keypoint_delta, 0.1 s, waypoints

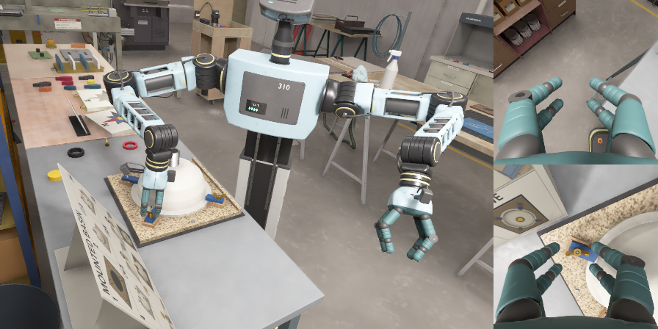R -193 632 798, -12 99 -2, -18 0 98, 44, tips 18 -30 131, 19 30 131, -19 29 131, -19 -29 131. L 394 480 545, -15 79 -60, -97 0 25, 38, tips 18 27 131, 19 -27 131, -19 -27 131, -19 27 130. Base. Camera 712, 7 50 86, 99 -13 0

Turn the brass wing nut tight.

R485511499530502502524502510t500500499i500501500m500499500r500499500 L500501500504499498496499500t500500500i500500500m500500500r500500500 B500500501
